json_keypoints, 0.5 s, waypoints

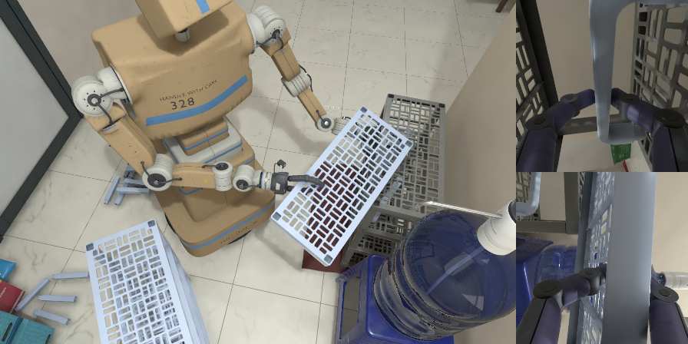R 498 183 662, 67 74 1, 0 -1 100, 0, tips 0 5 138, 0 17 150. L 450 654 507, 74 66 -10, -8 -7 -99, 9, tips 0 13 145, 0 -12 146. Camera 872 -267 1588, -47 29 -83, 54 84 -1
{"right": {"points": [417.8, 93.4, 660.8, 498.0, 182.8, 651.8, 497.9, 182.7, 671.8], "thumb": [0.0, 4.8, 138.5], "index": [0.0, 17.3, 149.7]}, "left": {"points": [360.9, 574.9, 519.4, 448.8, 653.5, 492.8, 451.1, 655.4, 521.4], "thumb": [0.0, 13.0, 145.5], "index": [0.0, -12.3, 146.4]}}

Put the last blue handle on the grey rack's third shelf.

{"right": {"points": [418.1, 93.2, 661.6, 497.9, 182.8, 651.6, 497.8, 182.8, 671.7], "thumb": [0.0, 16.4, 133.0], "index": [0.0, -35.7, 103.7]}, "left": {"points": [360.7, 574.5, 515.8, 448.8, 653.4, 493.0, 450.5, 654.8, 512.9], "thumb": [0.0, 2.4, 141.3], "index": [0.0, 4.6, 139.1]}}
